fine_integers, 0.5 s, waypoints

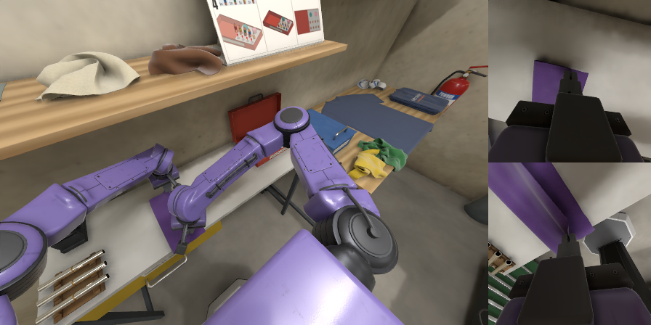R 390 -28 48, 18 16 -97, -44 -87 -22, 2. L 600 -28 48, 23 13 -96, 4 -99 -13, 2. Base. Head -38 48. Camera 112 -49 617, 53 -41 -74, -62 -79 0
38955,-2839,4821,-28511,6965,-2025,239,60048,-2816,4801,-29900,-353,-3593,192,0,0,0,-6646,8376

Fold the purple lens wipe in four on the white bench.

38773,-4826,2818,-27779,8506,-1683,0,59998,-4991,2916,-29130,180,-3429,2,-10,1,-2,-6646,8376
